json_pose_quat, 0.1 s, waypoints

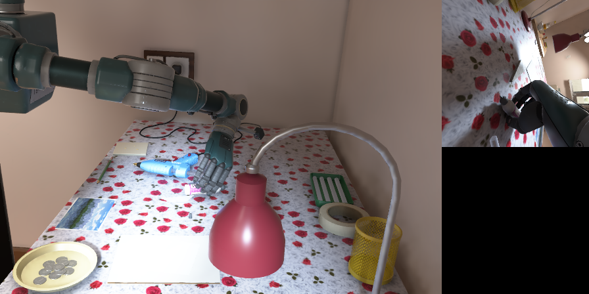R 517 -3 759, -46 -13 -88, 27 -96 0, 23, tips 15 26 125, 21 63 126, 4 64 125, -12 60 122, -28 61 109. Camera 587 -990 1249, -4 93 -36, 100 6 4
{"arm": {"position": [0.517, -0.003, 0.759], "rotation": [0.033, 0.961, 0.131, -0.242], "gripper": 0.023, "thumb": [0.015, 0.026, 0.125], "index": [0.021, 0.063, 0.126], "middle": [0.004, 0.064, 0.125], "ring": [-0.012, 0.060, 0.122], "little": [-0.028, 0.061, 0.109]}}

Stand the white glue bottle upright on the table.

{"arm": {"position": [0.517, -0.003, 0.758], "gripper": 0.006, "thumb": [0.017, 0.048, 0.118], "index": [0.020, 0.053, 0.122], "middle": [0.005, 0.059, 0.123], "ring": [-0.012, 0.058, 0.122]}}
